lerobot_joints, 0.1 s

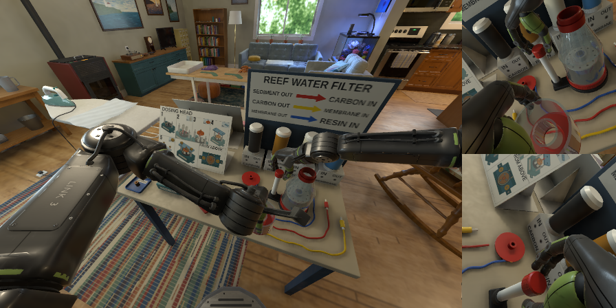R joints 116 49 -132 111 69 -35 48, 496 -201 173, 0 -1 -100, 90 44 0, 40, tips 15 19 124, 24 74 125, 6 74 125, -10 41 66, -21 39 60. L joints 92 9 -100 126 47 -83 112, 327 -102 178, -3 -16 -99, -97 24 -1, 84, tips 15 1 124, 24 -98 126, 6 -98 125, -10 -43 56, -22 -42 51. Torso joints 449. Base. Head 0 42. Camera 96 -14 626, 75 1 -66, 0 -100 -1
{"right_j1.pos": 116.3, "right_j2.pos": 49.3, "right_j3.pos": -132.1, "right_j4.pos": 111.4, "right_j5.pos": 69.0, "right_j6.pos": -35.2, "right_j7.pos": 47.5, "right_grip.pos": 42, "right_thumb_x.pos": 15.1, "right_thumb_y.pos": 19.2, "right_thumb_z.pos": 124.1, "right_index_x.pos": 23.8, "right_index_y.pos": 74.1, "right_index_z.pos": 125.5, "right_middle_x.pos": 6.0, "right_middle_y.pos": 74.3, "right_middle_z.pos": 124.8, "right_ring_x.pos": -9.6, "right_ring_y.pos": 40.7, "right_ring_z.pos": 66.0, "right_little_x.pos": -21.0, "right_little_y.pos": 39.3, "right_little_z.pos": 59.6, "left_j1.pos": 91.6, "left_j2.pos": 8.5, "left_j3.pos": -100.2, "left_j4.pos": 125.7, "left_j5.pos": 46.6, "left_j6.pos": -83.2, "left_j7.pos": 112.2, "left_grip.pos": 87, "left_thumb_x.pos": 15.4, "left_thumb_y.pos": 1.4, "left_thumb_z.pos": 124.3, "left_index_x.pos": 23.8, "left_index_y.pos": -97.6, "left_index_z.pos": 125.6, "left_middle_x.pos": 6.1, "left_middle_y.pos": -97.7, "left_middle_z.pos": 125.3, "left_ring_x.pos": -9.9, "left_ring_y.pos": -42.5, "left_ring_z.pos": 56.0, "left_little_x.pos": -21.8, "left_little_y.pos": -42.1, "left_little_z.pos": 50.8, "t1.pos": 449.0, "forward.pos": 0.0, "left.pos": 0.0, "turn_left.pos": 0.0, "pan.pos": -0.1, "tilt.pos": 42.0}

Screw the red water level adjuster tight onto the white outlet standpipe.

{"right_j1.pos": 115.7, "right_j2.pos": 50.6, "right_j3.pos": -131.7, "right_j4.pos": 107.0, "right_j5.pos": 87.9, "right_j6.pos": -29.9, "right_j7.pos": 17.7, "right_grip.pos": 42, "right_thumb_x.pos": 15.5, "right_thumb_y.pos": 19.6, "right_thumb_z.pos": 124.1, "right_index_x.pos": 24.0, "right_index_y.pos": 74.5, "right_index_z.pos": 124.7, "right_middle_x.pos": 5.9, "right_middle_y.pos": 74.4, "right_middle_z.pos": 124.9, "right_ring_x.pos": -9.6, "right_ring_y.pos": 40.6, "right_ring_z.pos": 66.0, "right_little_x.pos": -20.8, "right_little_y.pos": 39.3, "right_little_z.pos": 59.7, "left_j1.pos": 91.7, "left_j2.pos": 8.5, "left_j3.pos": -100.1, "left_j4.pos": 125.7, "left_j5.pos": 46.7, "left_j6.pos": -83.3, "left_j7.pos": 112.2, "left_grip.pos": 72, "left_thumb_x.pos": 15.8, "left_thumb_y.pos": -13.6, "left_thumb_z.pos": 125.3, "left_index_x.pos": 23.5, "left_index_y.pos": -90.0, "left_index_z.pos": 127.4, "left_middle_x.pos": 6.4, "left_middle_y.pos": -91.8, "left_middle_z.pos": 125.3, "left_ring_x.pos": -10.4, "left_ring_y.pos": -42.0, "left_ring_z.pos": 56.5, "left_little_x.pos": -21.3, "left_little_y.pos": -41.7, "left_little_z.pos": 51.0, "t1.pos": 449.1, "forward.pos": 0.0, "left.pos": 0.0, "turn_left.pos": 0.0, "pan.pos": -0.1, "tilt.pos": 41.9}
